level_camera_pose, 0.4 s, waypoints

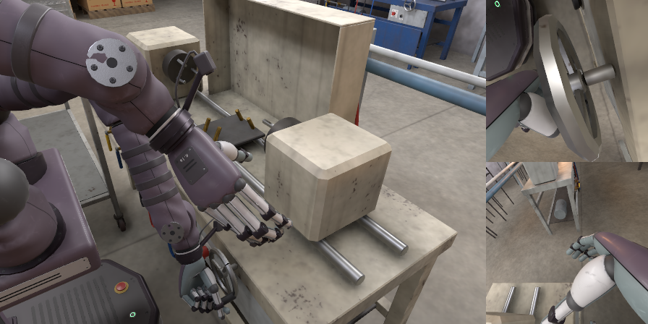R 28 330 404, 59 68 43, 36 25 -90, 114, tips 15 -24 137, 21 109 141, 4 109 141, -13 110 136, -28 111 118. L -45 752 462, 63 41 -66, 40 -90 -17, 0, tips 8 -51 133, 18 -34 133, 7 -41 66, -9 -36 57, -23 -36 52. Camera 1301, 0 57 82, 100 0 0
R507583351559568543536525410114t500500500i500500500m500500500r500500500l500500500 L489688365563541434540410483000t500500500i500500500m500500500r500500500l500500500

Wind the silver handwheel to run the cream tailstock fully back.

R507582351559568543536525410114 L484668376563542435540410482000t511477488i504521485m500503501r500501500
